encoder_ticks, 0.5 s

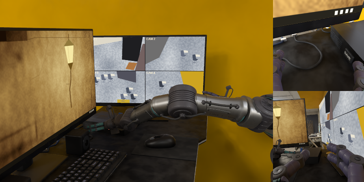R joints 51 10 109 122 -29 53 -23, 332 113 154, 72 64 26, 67 -75 0, 22, tips 0 -17 96, 8 16 97, -8 16 96. L joints 126 64 16 67 -23 10 53, 463 529 54, 87 34 -35, 33 -94 -10, 83, tips 0 52 95, 8 -50 96, -8 -49 96. Torso joints 131. Camera -493 909 413, 85 -49 -21, -50 -87 -1
2631,2161,3293,3433,1723,2652,1784,22,0,-17,96,8,16,97,-8,16,96,3479,2775,2233,2813,1791,2164,2646,83,0,52,95,8,-50,96,-8,-49,96,131

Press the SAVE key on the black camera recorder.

2631,2161,3293,3433,1723,2652,1784,22,0,-17,96,8,16,97,-8,17,97,3743,2726,1965,2966,1837,2199,2664,83,0,50,96,8,-49,97,-8,-49,96,131
